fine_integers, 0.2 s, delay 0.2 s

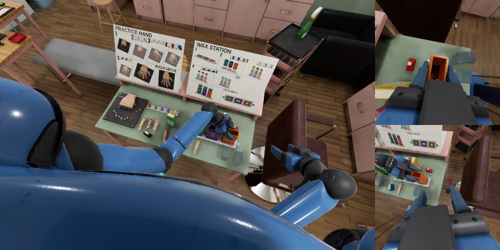R 395 -271 301, 62 25 -74, 38 -93 0, 60. L 495 -102 113, 1 -66 -75, -100 0 0, 46. Base. Camera 90 20 902, 43 14 -89, 31 -95 0
39538,-27091,30054,-27616,-5457,-10573,5953,49450,-10203,11330,18057,-17992,6863,4550,0,0,0

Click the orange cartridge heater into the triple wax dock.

39534,-27098,30054,-27616,-5457,-10573,5953,49463,-10175,9488,18063,-17990,6857,3553,-16,-7,0
